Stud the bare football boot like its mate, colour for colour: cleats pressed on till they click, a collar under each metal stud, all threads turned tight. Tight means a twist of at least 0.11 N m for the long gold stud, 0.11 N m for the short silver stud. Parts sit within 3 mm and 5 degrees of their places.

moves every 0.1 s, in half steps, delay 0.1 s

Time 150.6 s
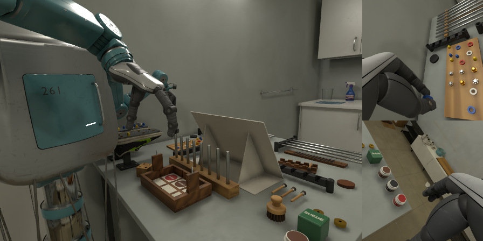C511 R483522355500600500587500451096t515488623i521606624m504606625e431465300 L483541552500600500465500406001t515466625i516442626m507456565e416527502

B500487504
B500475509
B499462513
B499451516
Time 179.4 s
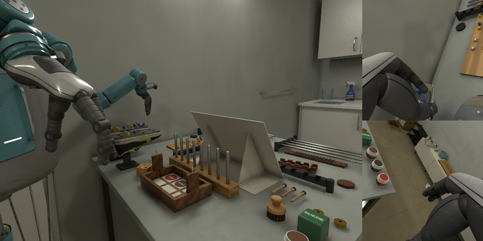C511 R461522322500600500592500461096t515488623i521606624m504606625e416465261 L452539535500600500496500400011t515472624i515435625m506456574e395521470

B480553475
B478558473
B477561471
B477563470
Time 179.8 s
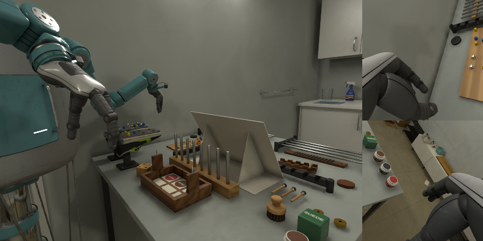C511 R459522341500600500589500454096t515488623i521606624m504606625e409465282 L467539553500600500488500401011t515472624i515435625m506456574e405521492

B477563470
B478561470
B479559471
B480555474
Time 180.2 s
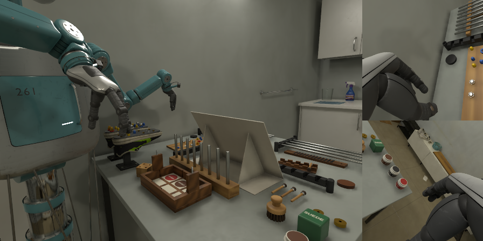C511 R459522362500600500584500446096t515488623i521606624m504606625e404465308 L486539573500600500479500402011t515472624i515435625m506456574e418521517

B481549477
B484543479
B487535483
B490527487
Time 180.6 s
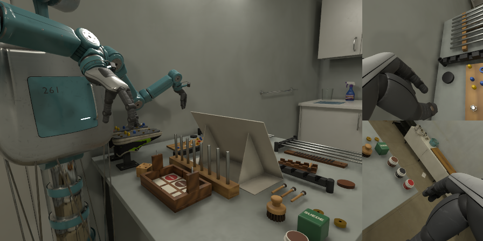C511 R460522378500600500580500440096t515488623i521606624m504606625e401465329 L502539586500600499472500404011t515472624i515435625m506456574e431521537

B493518491
B496508496
hold
hold
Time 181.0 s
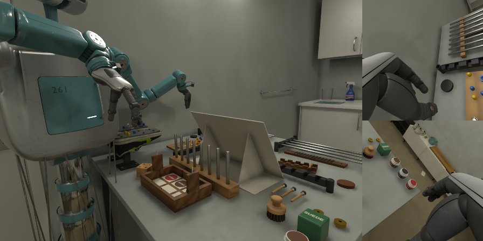C511 R460522383500600500579500438096t515488623i521606624m504606625e400465337 L507539590500600499470499405011t515472624i515435625m506456574e437521544

hold
hold
hold
hold
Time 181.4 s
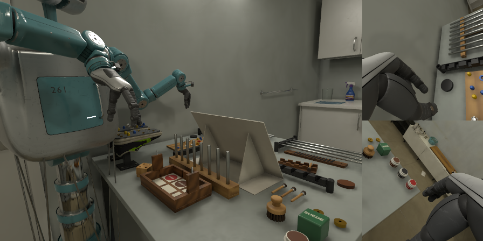C511 R460522383500600500579500438096t515488623i521606624m504606625e400465337 L507539590500600500470500405011t515472624i515435625m506456574e436521544

hold
hold
hold
R500508500e502504500 L500506500e511516489
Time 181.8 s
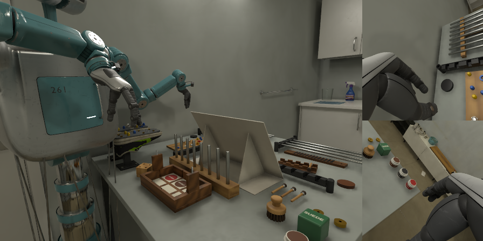C511 R460522383500600500579500438096t515488623i521606624m504606625e400465337 L507539590500600500470500405011t515472624i515435625m506456574e436521544

R500524500e504516498 L500522500e526544472
R502540500e506532498 L502540498e535566461
R502548500e508540495 L502548500e537572459
R500548500e508542495 L500548500e537568459
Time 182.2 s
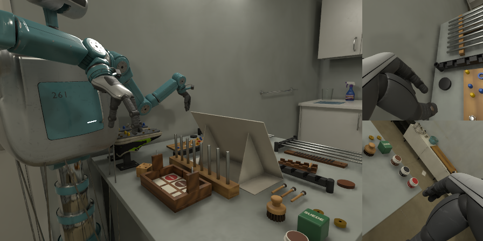C511 R460528383500600500579500438096t515488623i521606624m504606625e401469337 L507545590500600499470500405011t515472624i515435625m506456574e440529539

R498540500e508536495 L498540500e537560463
R500524500e506522498 L498526500e537546467
R500508500 Le530524475
hold
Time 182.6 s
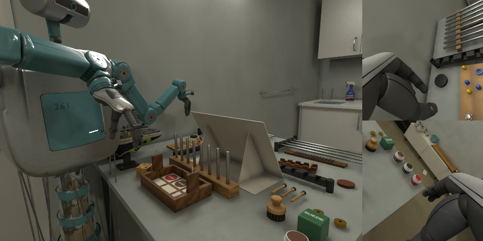C511 R460535383500600500579500438096t515488623i521606624m504606625e403476336 L506552590500600499470500405011t515472624i515435625m506456574e448542531

R498498500
hold
hold
hold
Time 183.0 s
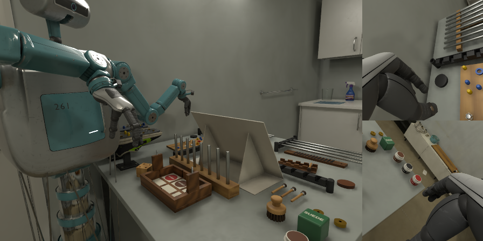C511 R460535383500600500579500438096t515488623i521606624m504606625e403476336 L506552590500600500470500405011t515472624i515435625m506456574e450542530

Le483494515
Le463486533
Le453478544
Le455474544
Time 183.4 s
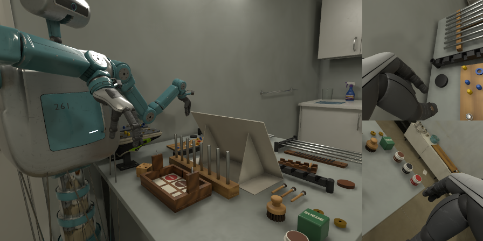C511 R460535383500600500579500438096t515488623i521606624m504606625e403476336 L506552590500600500470500405011t515472624i515435625m506456574e446541533

Le457468544
Le459464544
Le461460543
Le465458541
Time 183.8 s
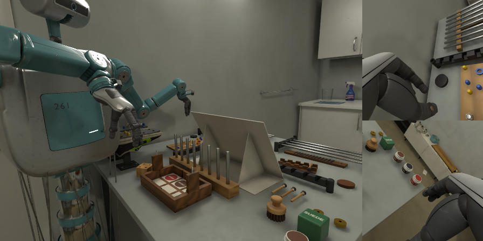C511 R460535383500600500579500438096t515488623i521606624m504606625e402476336 L506552590500600500470500405011t515472624i515435625m506456574e437535542

Le469456537
hold
hold
hold
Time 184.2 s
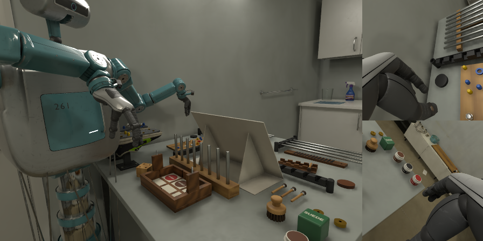C511 R460535383500600500579500438096t515488623i521606624m504606625e403476336 L506552590500600500470500405011t515472624i515435625m506456574e431527549

L512518505500498500500
L523538510500494500500
L529562514500488500500e527506492
L533580515500480500500e535510487
